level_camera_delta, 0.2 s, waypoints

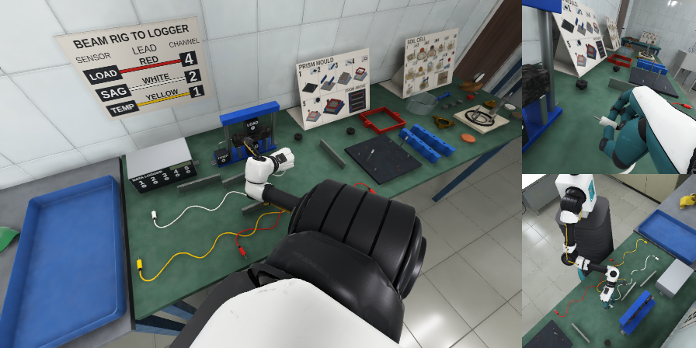R 80 642 587, 3 85 52, 87 -29 41, 0, tips 18 37 104, 19 59 106, 6 43 64, -9 41 57, -21 40 52. Base. Head -55 51. Camera 703, 0 78 62, 100 0 0

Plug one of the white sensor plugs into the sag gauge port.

R464501499516497492500t502515491i502485490m500500499r499501499l500500500 B500500500 E501500
